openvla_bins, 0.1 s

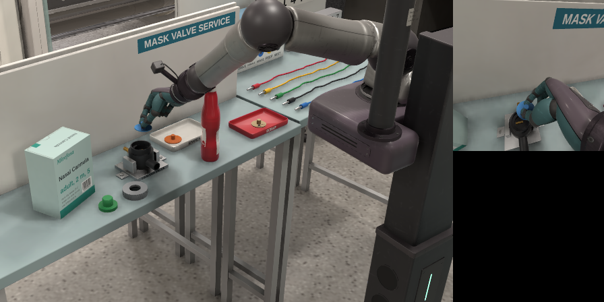R -219 -77 1652, -56 78 26, -28 -48 83, 1, tips 16 34 124, 17 56 126, 6 45 63, -10 42 56, -22 42 51. Base. Camera 1784, 3 -87 -50

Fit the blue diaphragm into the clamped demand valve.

127 133 128 128 130 129 1 128 128 128 128 128 128 128 128 128 128 128 128 128 128 128 128 128 128
